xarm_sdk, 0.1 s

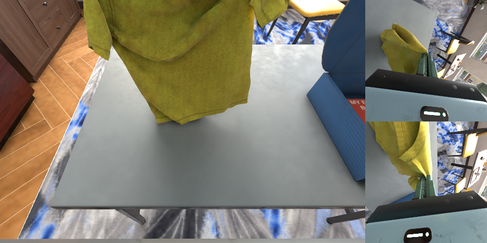R 561 -115 334, 56 1 -83, 82 12 56, 4. L 556 124 354, 62 1 -79, 79 1 62, 3. Base. Head 0 54. Camera 219 0 414, 58 0 -81, 0 -100 0
right.set_servo_cartesian([560.9, -114.6, 333.8, 145.8, 3.4, 95.7])
right.set_gripper_position(29)
left.set_servo_cartesian([555.6, 123.8, 354.3, 142.0, 0.1, 90.8])
left.set_gripper_position(21)
base.move(0.0, 0.0, 0.0)
head.move(-0.1, 54.4)

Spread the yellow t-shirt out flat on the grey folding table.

right.set_servo_cartesian([562.9, -118.4, 371.1, 139.7, 1.8, 91.4])
right.set_gripper_position(42)
left.set_servo_cartesian([565.7, 123.8, 388.5, 136.0, -0.3, 90.3])
left.set_gripper_position(40)
base.move(0.0, -0.1, 0.0)
